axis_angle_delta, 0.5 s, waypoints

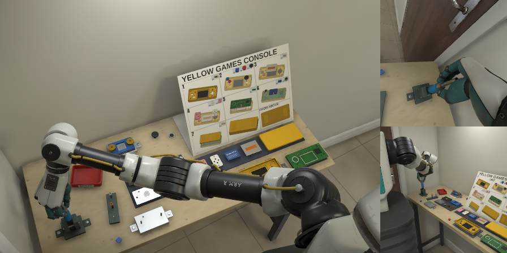R 563 -430 940, 0 0 -100, 50 87 0, 8, tips 16 35 124, 25 57 125, 7 59 125, -10 42 56, -22 42 51. Base. Camera 361 111 1993, -16 -57 -80, -97 22 4

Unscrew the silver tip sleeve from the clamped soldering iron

position: 0.1 0.0 0.1; rotation: -0.02 -0.01 -1.00 16.7; gripper: 1.6; thumb: 0.0 -0.5 0.0; index: 0.0 0.5 0.0; middle: 0.0 0.4 0.0; ring: 0.0 -0.1 0.0; little: 0.1 -0.1 0.1
base: 0.0 0.0 0.0
